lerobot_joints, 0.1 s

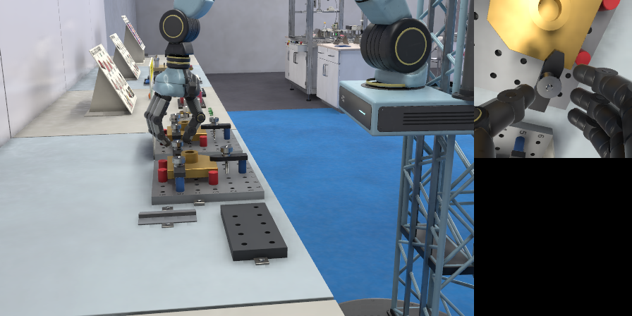R joints -17 29 -20 121 24 29 -43, 630 14 103, 9 3 -100, 92 39 9, 41, tips 0 -33 176, 30 31 178, 0 31 178, -30 31 178. Torso joints 537. Base. Camera 515 1418 427, -3 -96 -27, -100 4 -1
{"j1.pos": -16.9, "j2.pos": 28.9, "j3.pos": -19.5, "j4.pos": 121.0, "j5.pos": 23.6, "j6.pos": 28.7, "j7.pos": -43.3, "grip.pos": 27, "thumb_x.pos": 0.0, "thumb_y.pos": -33.4, "thumb_z.pos": 175.8, "index_x.pos": 30.3, "index_y.pos": 31.1, "index_z.pos": 178.0, "middle_x.pos": 0.0, "middle_y.pos": 31.2, "middle_z.pos": 178.3, "ring_x.pos": -30.3, "ring_y.pos": 31.0, "ring_z.pos": 177.8, "t1.pos": 536.7, "forward.pos": 0.0, "left.pos": 0.0, "turn_left.pos": 0.0}

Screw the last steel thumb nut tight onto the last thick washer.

{"j1.pos": -17.4, "j2.pos": 29.0, "j3.pos": -18.8, "j4.pos": 122.1, "j5.pos": 24.2, "j6.pos": 27.5, "j7.pos": -42.9, "grip.pos": 27, "thumb_x.pos": 0.0, "thumb_y.pos": -33.3, "thumb_z.pos": 175.9, "index_x.pos": 30.3, "index_y.pos": 30.8, "index_z.pos": 177.9, "middle_x.pos": 0.0, "middle_y.pos": 31.1, "middle_z.pos": 178.2, "ring_x.pos": -30.3, "ring_y.pos": 31.2, "ring_z.pos": 177.7, "t1.pos": 536.7, "forward.pos": -0.1, "left.pos": 0.0, "turn_left.pos": 0.0}
